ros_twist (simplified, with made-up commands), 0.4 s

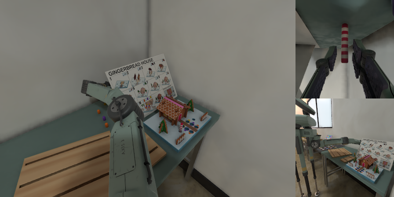R 1041 -17 55, 57 -63 -53, 74 68 0, 29. Base. Camera 242 -20 540, 80 -19 -57, -23 -97 0

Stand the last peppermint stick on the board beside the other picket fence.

twist: {linear: {x: 0.000, y: 0.000, z: -0.001}, angular: {x: 0.00, y: 0.00, z: 0.00}}
gripper: {position: 0.007}
cmd_vel: {linear: {x: 0.000, y: 0.000}, angular: {z: 0.000}}
